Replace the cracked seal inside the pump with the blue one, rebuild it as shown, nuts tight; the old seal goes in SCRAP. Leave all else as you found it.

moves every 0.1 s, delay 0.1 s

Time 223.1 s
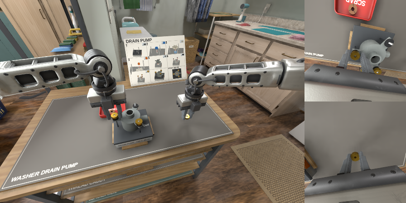C542 R538603340500600500597500525023e595526302 L461585325500600500592500540033e402527284

L500499500500445500500
L500499500500445500500
L500500500500445500500
L500500500500444500500e499496499
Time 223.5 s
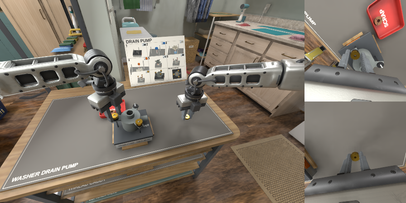C542 R538604340500600500597500525023e595527302 L461585325500600500533500595033e402527284

L500500500500444500500
L500500500500445500500
L500500500500445500500
L500500500501445500500
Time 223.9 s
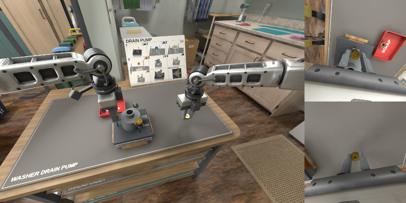C542 R538603340500600500597500525023e595526302 L461585325500600500452500588033e402525284

L500500500500445500500
L500500500500445500500
L500500500500445500500
L500500500500445500500e499496499
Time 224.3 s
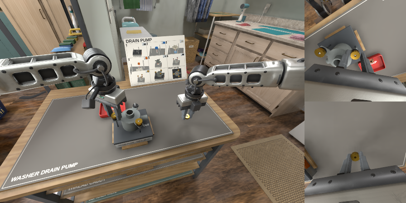C542 R538603340500600500597500525023e595526302 L461585325500600500403500524033e402525284

L500500500500445500500
L500500500500445500500
L500500499500445500500
L500500500500445500500
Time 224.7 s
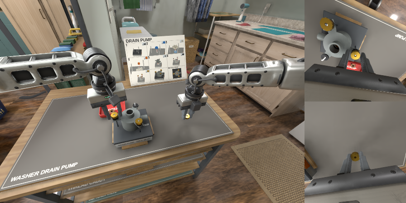C542 R538603340500600500597500525023e595526302 L461584325500600500416500445033e402524284

L500500500500445500500
L500500500500444500500
L500500500500448500500
L500500500500468500500e502496501
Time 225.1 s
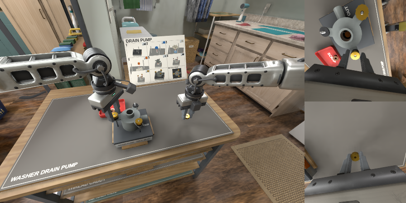C542 R538603340500600500597500525023e595526302 L461584325500600500484500401033e402524284

L500500500500489500500
hold
hold
L500500500499500500467
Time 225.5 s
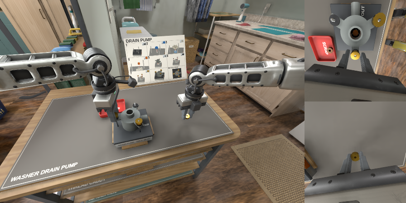C542 R538603340500600500597500525023e595526302 L461584325500600501502501400033e402523284

hold
L500500500
hold
L500500500500504500500
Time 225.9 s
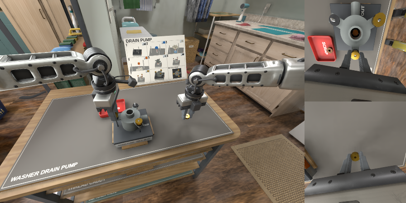C542 R538603340500600500597500525023e595526302 L461584325500600500503500400023e402523284

L500500500500523500500
L500500500500544500500
L500500500500554500500
L500500500500555500500
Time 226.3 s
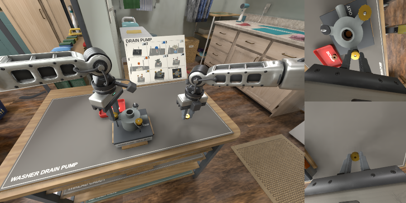C542 R538603340500600500597500525023e595526302 L461584325500600500450500413023e402524284

L500500500500555500500
L500500500500556500500
L500500500500556500500
L500500500500556500500e500499500
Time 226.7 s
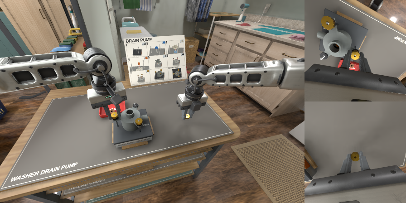C542 R538603340500600500597500525023e595526302 L461584325500600500402500478023e402525284

L500500500500556500500
L500500500500555500500
L500500500500555500500
L500500500500556500500
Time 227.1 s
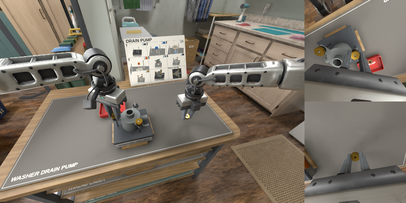C542 R538603340500600500597500525023e595526302 L461585325500600500418500558023e402525284

L500500500500556500500
L500500500500556500500
L500500500500556500500
L500500500500555500500e500499500
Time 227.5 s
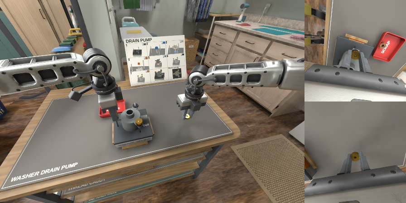C542 R538603340500600500597500525023e595526302 L461585325500600500488500599023e402526284

L500500500500555500500
L500500500500556500500
L500500500500556500500
L500500500500555500500
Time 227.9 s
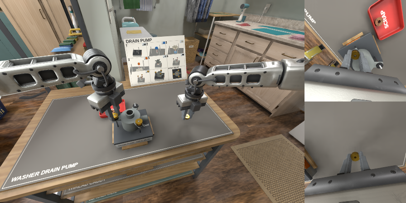C542 R538604340500600500597500525023e595527302 L461585325500600500565500576023e402527284

L500500500500555500500
L500500500500556500500
L500500500500556500500e502497501
L500500500500556500500
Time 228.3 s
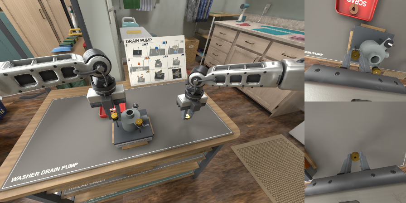C542 R538603340500600500597500525023e595526302 L461584325500600500600500503023e402526284

L500500500500556500500
L500500500500552500500
L500500500500532500500
L500500500500512500500
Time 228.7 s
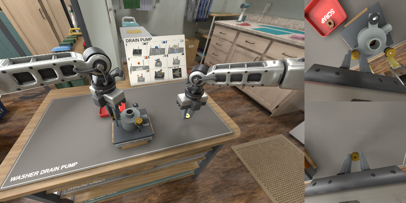C542 R538602340500600500597500525023e595526302 L461584325500600500579500438023e402526284

hold
hold
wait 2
L500500500500497500510
L500500500500492500500
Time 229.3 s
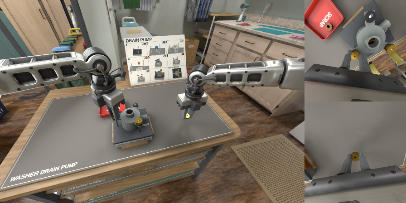C542 R538603340500600500597500525023e595526302 L461584325500600500578500437023e402526284

L500500500500474500500
L500500500500455500500
L500500500500446500500
L500500500500445500500
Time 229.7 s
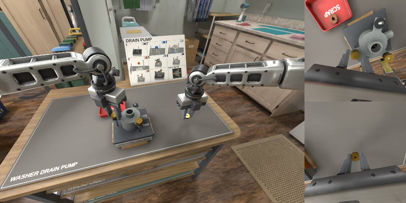C542 R538603340500600500597500525023e595526302 L461584325500600500598500480033e402526284

L500500500500445500500e500496500
L500500500500445500500
L500500500500445500500
L500501500500445500500
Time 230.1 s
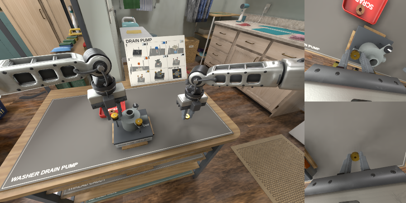C542 R538603340500600500597500525023e595526302 L461585325500600500581500558033e402526284

L500500500500445500500
L500500499500445500500
L500500500500445500500
L500500500500445500500
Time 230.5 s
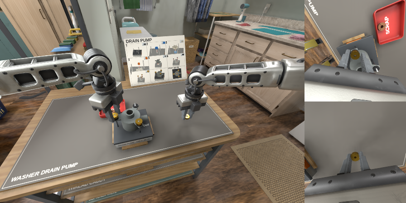C542 R538603340500600500597500525023e595526302 L461585325500600500512500599033e402526284

L500500500500445500500e499496499
L500500500500445500500
L500500500500444500500
L500499500500444500500
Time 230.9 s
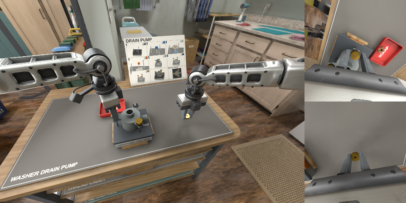C542 R538603340500600500597500525023e595526302 L461584325500600500435500576033e402525284

L500500500500445500500
L500500500500445500500
L500500500500445500500
L500500500500445500500
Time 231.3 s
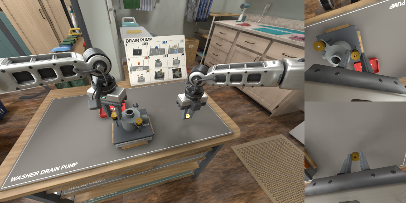C542 R538603340500600500597500525023e595526302 L461584325500600500400500504033e402525284

L500500500500445500500e500497500
L500500500500445500500
L500500500500445500500
L500501500500445500500
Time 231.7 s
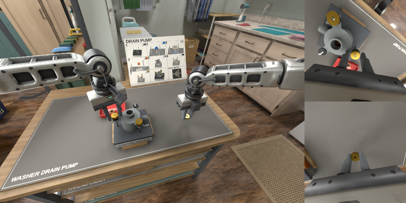C542 R538604340500600500597500525023e595527302 L461585325500600500430500429033e402525284

L500500500500445500500
L500500500500448500500e502496501
L500500500500468500500
L500499500500489500500
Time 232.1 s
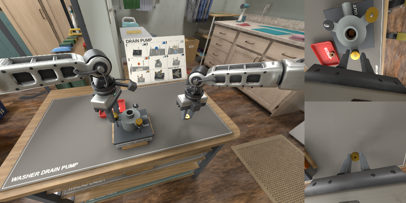C542 R538603340500600500597500525023e595526302 L461585325500600501499501400033e402524284

hold
hold
L500500500500500500467
hold
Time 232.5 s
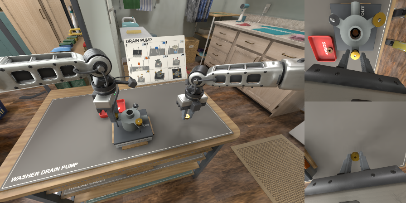C542 R538603340500600500597500525023e595526302 L461585325500600500502500400033e402524284

hold
hold
L500500500499504500500
L500500500499523500500
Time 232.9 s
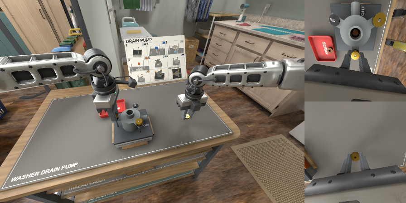C542 R538603340500600500597500525023e595526302 L461585325500600500502500400023e402524284

L500500500500544500500
L500500500500554500500
L500500500500555500500
L500501500500555500500
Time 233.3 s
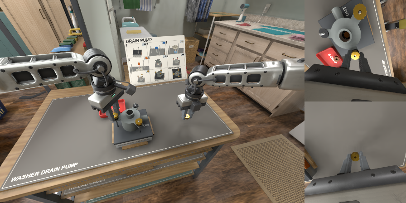C542 R538603340500600500597500525023e595526302 L461585325500600500441500419023e402525284

L500501500500556500500
L500500500500556500500
L500500500500556500500
L500500500500556500500e500499500
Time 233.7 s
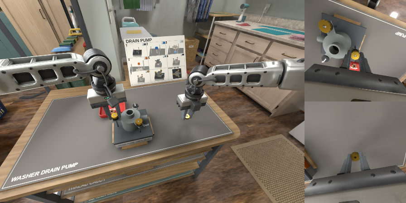C542 R538603340500600500597500525023e595526302 L461585325500600500401500489023e402526284

L500500500500555500500
L500501500500555500500
L500501500500556500500
L500500500500556500500
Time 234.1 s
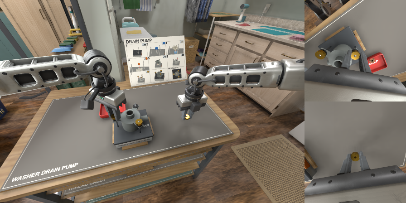C542 R538604340500600500597500525023e595527302 L461585325500600500425500566023e402526284

L500500500500556500500
L500500500500556500500
L500500500500555500500
L500501500500555500500
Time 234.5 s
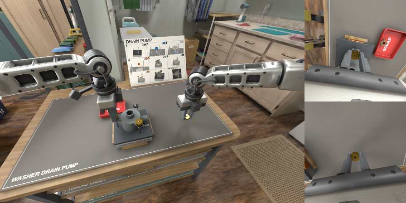C542 R538604340500600500597500525023e595527302 L461585325500600500498500600023e402527284

L500501500500556500500e499497499
L500500500500556500500
L500500500500556500500
L500500500500556500500
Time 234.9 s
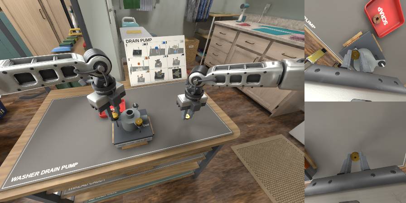C542 R538603340500600500597500525023e595526302 L461585325500600500573500569023e402526284

L500500500500555500500
L500501500500555500500
L500501500500556500500
L500500500500556500500
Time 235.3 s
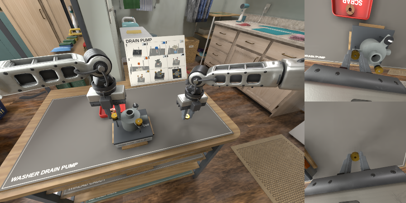C542 R538603340500600500597500525023e595526302 L461585325500600500600500492023e402527284

L500500500500552500500
L500500500500532500500
L500500500500512500500
hold
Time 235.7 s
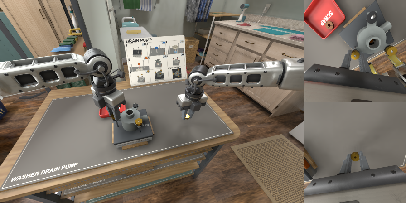C542 R538603340500600500597500525023e595526302 L461585325500600500578500437023e402527284

hold
L500500500500497500510
L500500500500492500500
L500500500500474500500e500498500
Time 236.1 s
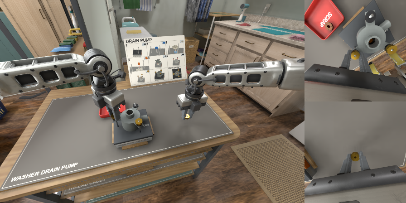C542 R538603340500600500597500525023e595526302 L461585325500600500579500439033e402527284

L500500500500455500500
L500500500500446500500
L500501500500445500500
L500500500500445500500e499496499
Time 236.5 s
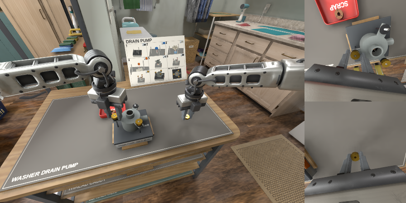C542 R538604340500600500597500525023e595527302 L461586325500600500600500500033e402528284

L500500500500445500500
L500499500500445500500
L500500500500445500500
L500500500500445500500
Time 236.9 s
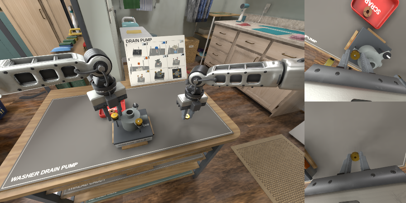C542 R538603340500600500597500525023e595526302 L461585325500600500568500574033e402526284

L500500500501445500500
L500500500501445500500
L500500500500445500500
L500500500500445500500
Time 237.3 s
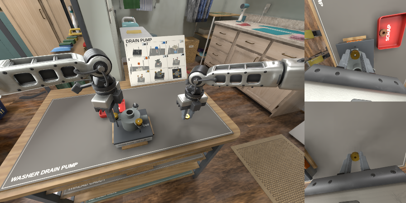C542 R538603340500600500597500525023e595526302 L461585325500600500492500600033e402526284

L500501500500445500500e500498500
L500501500500444500500
L500500500500444500500
L500500499500445500500
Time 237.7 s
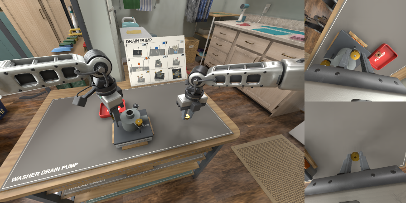C542 R538604340500600500597500525023e595527302 L461586325500600500421500561033e402526284

L500499500500445500500
L500500500500445500500e499496499
L500500500500445500500
L500500500500445500500
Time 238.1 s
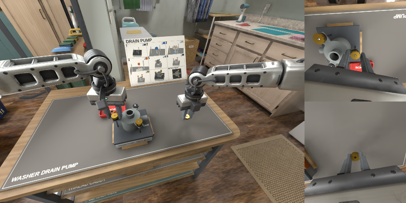C542 R538603340500600500597500525023e595526302 L461585325500600500401500483033e402525284

L500500500500445500500
L500500500500445500500
L500500500500445500500
L500500500500445500500
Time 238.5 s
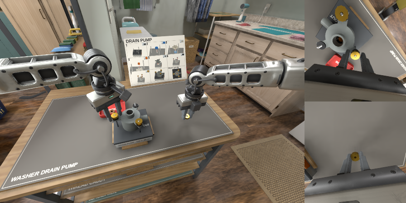C542 R538603340500600500597500525023e595526302 L461585325500600500446500416033e402525284

L500500500500448500500
L500500500500467500500
hold
hold
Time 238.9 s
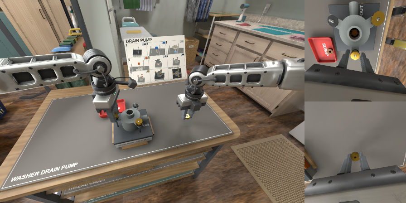C542 R538603340500600500597500525023e595526302 L461585325500600500503500400033e402525284

hold
L500500500500500500467
Le500497500
hold
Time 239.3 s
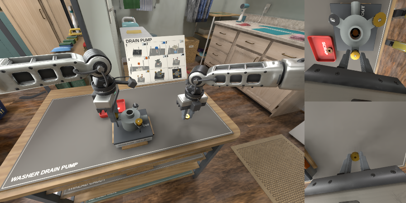C542 R538604340500600500597500525023e595527302 L461585325500600500503500400023e402525284

hold
L500500500500512500500
L500500500500532500500
L500500500500547500500
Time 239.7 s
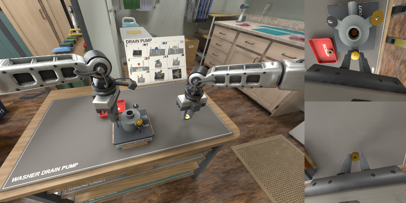C542 R538604340500600500597500525023e595527302 L461586325500600500481500402023e402525284

L500500500500551500500
L500500500500551500500
L500500500500552500500
L500500500500552500500
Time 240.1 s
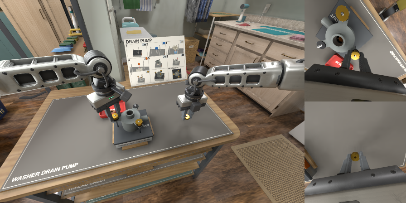C542 R538604340500600500597500525023e595527302 L461586325500600500418500443023e402526284

L500500500500552500500
L500500500500552500500
L500500500500551500500
L500500500501551500500e499497499
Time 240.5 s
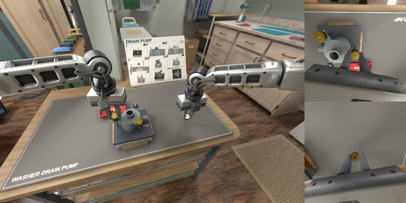C542 R538604340500600500597500525023e595527302 L461586325500600500401500516023e402527284

L500500500501552500500
L500500500500552500500
L500500500500552500500
L500500500500552500500
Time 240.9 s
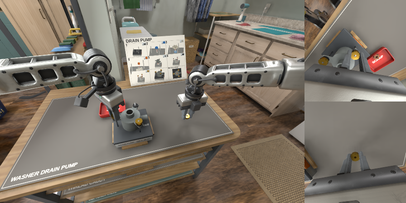C542 R538603340500600500597500525023e595526302 L461585325500600500441500581023e402526284

L500500500500552500500
L500500500500552500500
L500500500500552500500
L500500500500552500500
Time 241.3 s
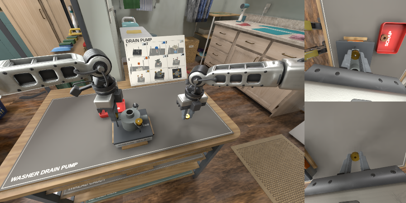C542 R538603340500600500597500525023e595526302 L461585325500600500514500599023e402526284

L500500500500552500500
L500500500500552500500e500498500
L500500500500552500500
L500500500500552500500
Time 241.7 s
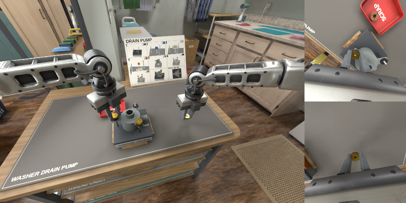C542 R538604340500600500597500525023e595527302 L461586325500600500579500561023e402527284

L500500500500552500500
L500500500500553500500
L500500500500554500500
L500500500500554500500
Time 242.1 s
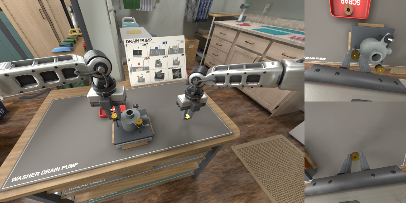C542 R538604340500600500597500525023e595527302 L461586325500600500599500490024e402528284

L500500500500554500500
L500500500500542500500
L500500500500521500500
hold
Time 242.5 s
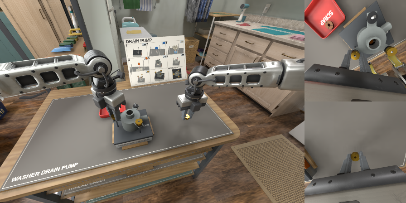C542 R538604340500600500597500525023e595527302 L461586325500600500578500437024e402528284

hold
L500500500500498500510
L500500500500493500500
L500500500500477500500
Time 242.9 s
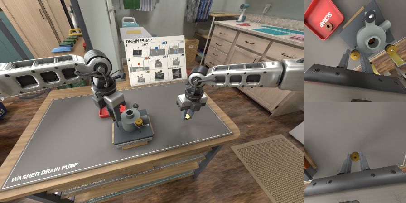C542 R538604340500600500597500525023e595527302 L461586325500600500580500440033e402528284

Re500501500 L500500500500463500500e500496500
L500500500500457500500
L500499500500459500500
L500500500500474500500
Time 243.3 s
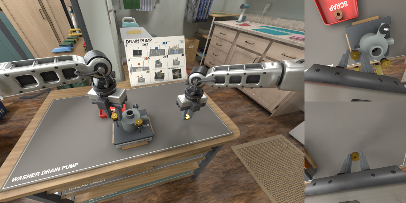C542 R538604340500600500597500525023e595527302 L461586325500600500600500494033e402527284

L500500500500490500500
hold
hold
L500500500500501500467
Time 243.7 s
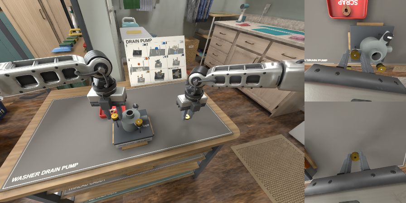C542 R538604340500600500597500525023e595527302 L461586325500600500600500503033e402527284

hold
hold
hold
L500500500500502500500
L500500500500514500500
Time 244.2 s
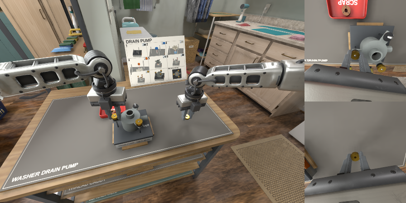C542 R538604340500600500597500525023e595527302 L461586325500600500600500502023e402527284

L500500500500527500500
L500500500500534500500
L500500499500533500500
L500500499500521500500
